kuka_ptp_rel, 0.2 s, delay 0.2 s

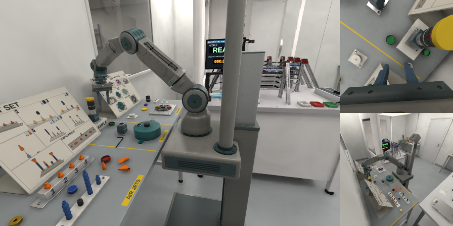R joints -3 42 -26 77 25 72 20, 633 -96 125, -7 14 -99, 73 68 4, 37. Torso joints 513. Base. Camera -36 757 420, 26 -90 -35, -96 -26 -5

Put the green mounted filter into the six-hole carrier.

PTP_REL {A1 0.00, A2 5.69, A3 1.68, A4 -10.05, A5 1.54, A6 3.93, A7 4.25}
